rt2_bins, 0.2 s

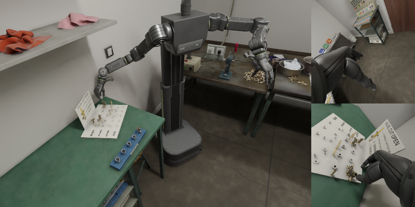R -111 -635 91, -1 -2 -100, 64 -77 0, 12, tips 13 22 104, 13 57 105, 6 37 62, -8 33 55, -18 33 50. L 523 221 316, 0 0 -100, -100 0 0, 81, tips 13 10 103, 18 -89 104, 3 -90 105, -11 -90 102, -24 -88 86. Base. Camera 1047 -675 880, -71 30 -64, 44 90 -6

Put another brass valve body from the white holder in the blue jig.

0 128 128 127 129 127 126 215 128 128 128 128 128 128 128 128 128 128 128 128 128 128 128 128 128 128 128 128 128 0 128 128 128 128 128 128 128 128 128 128 128 128 128 128 128 128 128 128
